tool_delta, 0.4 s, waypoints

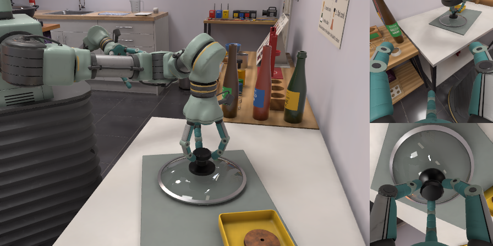R 40 390 698, 0 100 0, 20 0 -98, 45, tips 0 -29 146, 27 16 146, -27 15 147. L -205 314 1209, 64 40 -66, -51 -42 -75, 142, tips 0 82 147, 71 -41 147, -71 -41 147. Camera 476, 0 41 91, 100 1 0

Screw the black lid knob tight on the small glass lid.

R500500500500500381509t500494500i503501500m497503500 L500500500
